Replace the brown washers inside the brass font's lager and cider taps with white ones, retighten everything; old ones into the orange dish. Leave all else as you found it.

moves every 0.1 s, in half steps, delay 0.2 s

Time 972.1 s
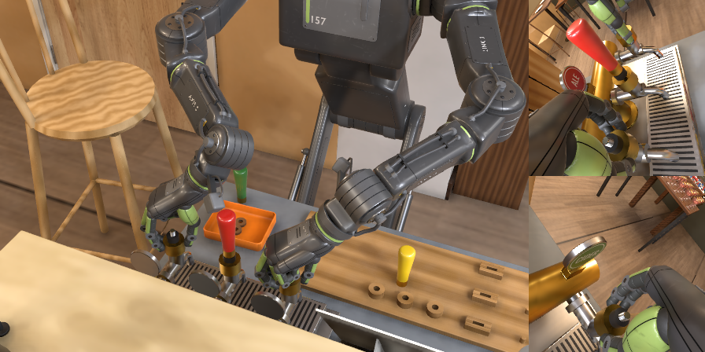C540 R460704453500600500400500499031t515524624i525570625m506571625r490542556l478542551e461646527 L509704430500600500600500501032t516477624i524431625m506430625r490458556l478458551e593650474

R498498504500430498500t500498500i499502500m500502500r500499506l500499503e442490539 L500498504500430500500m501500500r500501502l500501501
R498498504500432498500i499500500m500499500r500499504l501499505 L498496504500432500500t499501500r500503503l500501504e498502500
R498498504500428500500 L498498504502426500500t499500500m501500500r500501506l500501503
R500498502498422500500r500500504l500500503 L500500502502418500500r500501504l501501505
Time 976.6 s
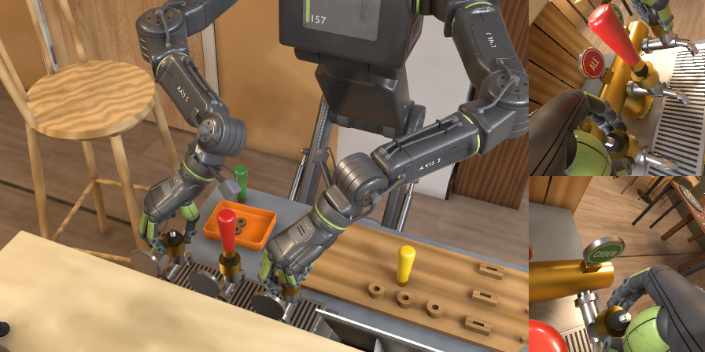C540 R460704453500600500404500473030t514524624i524568625m506570625r490543556l478542551e454646531 L509704430500600500596500528029t516475624i524432625m506430625r490457556l478458551e597648473

Rt501511497i499495499m500494498 Lt499484496i499508498m500507498
Rt500501500i500499500m500499500 L498498500t500498500i500501500m500501500
R500498504500484500500t500498500i500502500m500502500e488492505 L498498500498486500500t500502500i500498500m500498500e506492498
R500498504500456500500t500496500i500504500m500504500 L500498500498456500500t500503500i500496500m500496500
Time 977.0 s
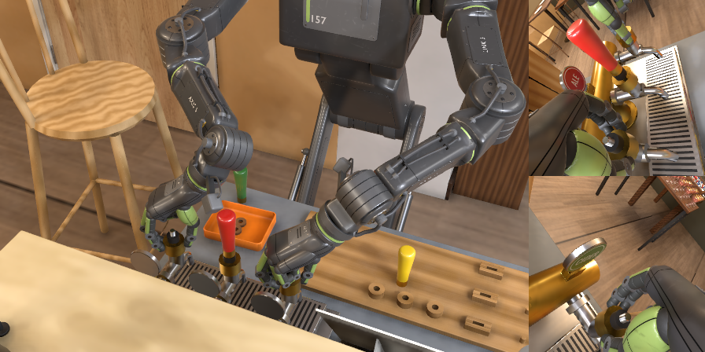C540 R460704453500600500400500501030t514524624i524568625m506570625r490543556l478542551e462647527 L510704430500600501600500500029t516475624i524432625m506430625r490457556l478458551e592651474

R500498504500434500500i500504500 L500498502500434500500t500505500i500494500m500494500r500501502l500501501
R500496504500430500500 L500498504500430500500t499505500i500495500m500496500r500502504l500502504
R500496504500432500500r500499504l501498502e444494541 L498496504500432500500t499502500i500498500m501500500l501503504
R498498502500432500500t501500500l500499502 L498498504502432500500r500501506l501501505
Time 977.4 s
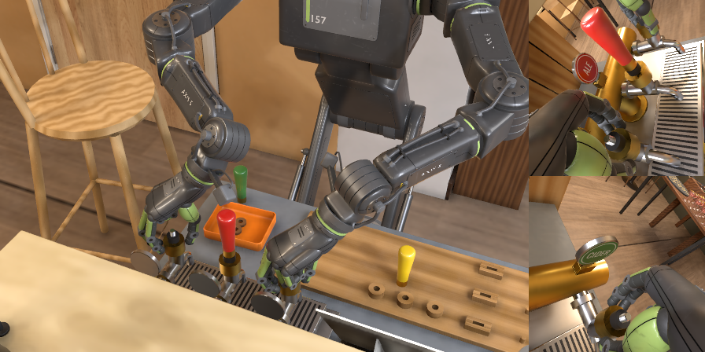C540 R460704453500600500404500472038t514520624i524572625m506574625r490543556l478542551e454645531 L510704430500600500596500528038t516479625i524427626m506426625r490457556l478458551e597647473

R498498502500426498500i499501500r500498507l500499504e450494544 L500498504502426500500m500501500
R500498502500422498500l500499503 L500498502500420500500i500501500r500500504l500500503
R500498502498420498500r500501503l501497504 L498498502500418500500
R500498504498420498500r500500502l501498503e468494532 L500496502500418500500r500500502l500500502
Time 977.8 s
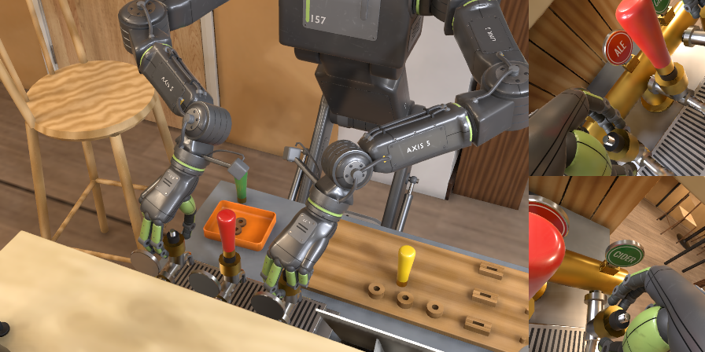C540 R460704453500600501432500426040t514520624i524574625m506574625r490541561l478541553e442644540 L509704430500600501569500573041t515482625i524425626m507426625r490459563l478461557e598643473

R500498504500420500500r500500502l501499503 L500496502500418500500
R500496502500422500500 L500498500500420498500l501500501
R500498502500428498500r500499501 L502500502500426498500
R500498502498432500500l500501501 L502498502500432500500
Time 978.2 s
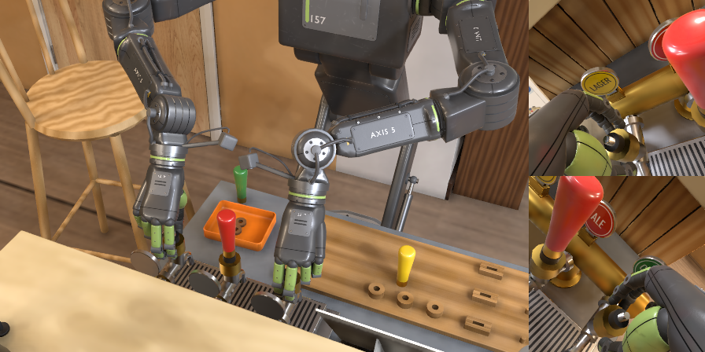C540 R460704453500600500486500401040t515520624i523574625m506574625r490541565l479538558e434643548 L509704430499600500514500599041t515481625i524426626m506426625r490459565l478461559e588643473

R502498502498430500500 L502498502500432500500
R504498502500428500500 L502498502500428500500e419504526
R504496502500434500500t500504500i500495500m500495500 L502498502500436498500t500494500i500506500m500505500
R504496502500462500500 L502496502500466498500
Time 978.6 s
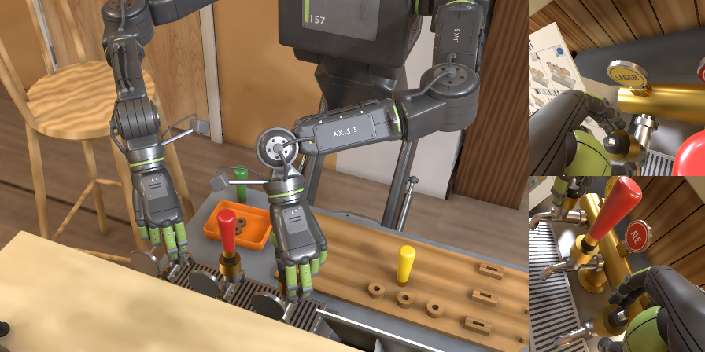C540 R459704453500600500539500408040t515520624i523574625m506574625r490540566l479539559e434647549 L509704430499600500461500592041t515481625i524426626m506426625r490459565l479461559e573645476

R504498502t500504500i500495500m500495500 L502498502500490500500t500494500i500506500m500505500
Rt501500500i500499500m500499500 Lt500498500i499502500m500501500
R504498504500508502500t501512498i499493499m500494498r500500499l500500499 L504498504500510500500t501486497i499507498m500506498r500500499l500500499
R502498502500536502500t502524494i499488497m500489496r500500497l500500497e483482517 L502498502500536500500t502475492i498512496m500511496r500500497l500500497
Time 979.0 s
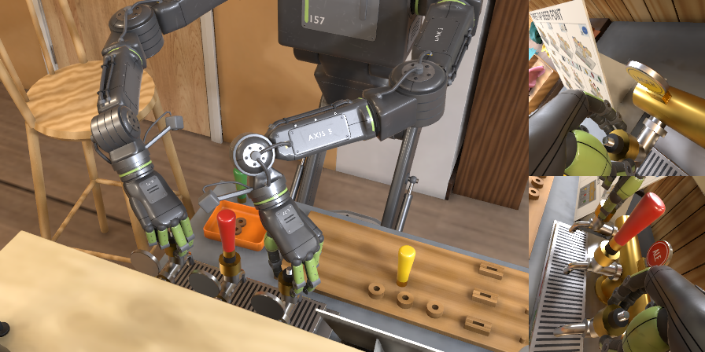C540 R459704453501600500564500424033t515522624i524571626m506570626r490540566l479539559e438650545 L509704430500600500435500576033t515477625i524430626m506429626r490459565l479461559e563646480

R500498502500560500500t504530490i499485495m499485494 L502498502500560500500t502469488i498516495m500515494l501500497
R502498502500568500500r500500497l501501497 L504498502500568502500t502470489r500500497
R502498502500568500500t504527491i498485496r500500497 L504498500500568502500t502470489i498517495m500516494r500500497l501499498e567490481
R502498502500568500500t503521494i498488497m500488496r500500497l501501498e500502500 L502498500500568500500l501500498
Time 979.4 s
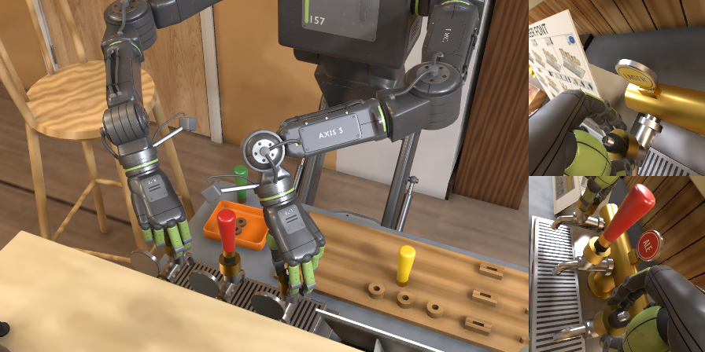C540 R459704453500600500544500410030t514525624i524570625m506569625r490540563l479539557e435646548 L509704430500600500456500590029t516475624i524431625m506430625r490459563l479461557e571645477

R502498502500574500500r500500497l500500498 L502498500500572500500r500500497l500500498
R502498502500582500500i498487497r500500497l500500498 L502498502500580502500m499515495l500500498
R502498500500586502500t503525492i498485496m500486495l500500498 L502498502500584502500e564498495
R502498500500584502500t503529491i498484496m500485495r499501498l500501498 L502498502500582500500r500499498l500499498e546488496
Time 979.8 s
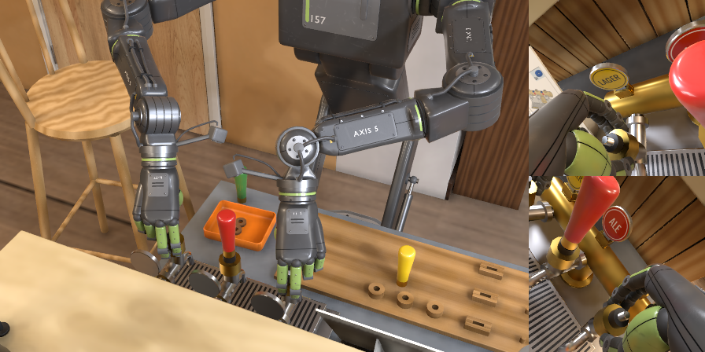C540 R459704453500600500493500400030t515525624i524570625m506569625r491540560l479540554e434644549 L509704430501600500507500600029t516475624i525432625m506430625r490459560l479461554e585644473

R502498500498582500500t503530489i498483495 L502498502502580500500
R502496500498580500500t504531489l500501499 L502498502502578502500
R500498500500574500500m499485494r500501499 L500498500500574502500r500499499l500499499e508506500
R500498500502570500500 L500498500498570502500
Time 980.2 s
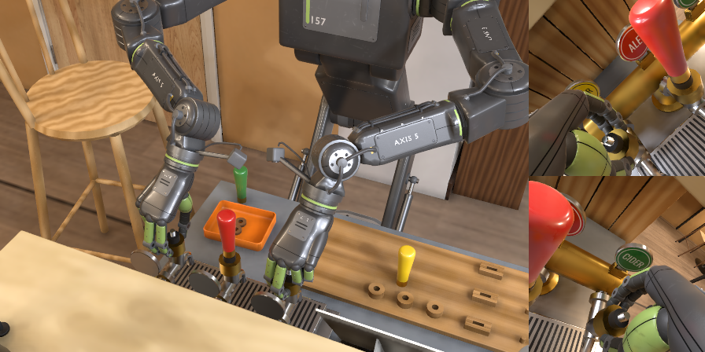C540 R459704453500600500436500423029t514524624i524569625m507569625r490541557l479541552e440645542 L509704430501600500564499577029t516474624i525432625m505430625r490459558l478460552e597642473

R500498500500570500500 L500498502498568500500
R500498500500572500500t506531489i498485496r500502499 L500496502500570500500r499499499
R500498502500568500500 L500496502500568500500
R502498502500544500500 L498496502500546502500
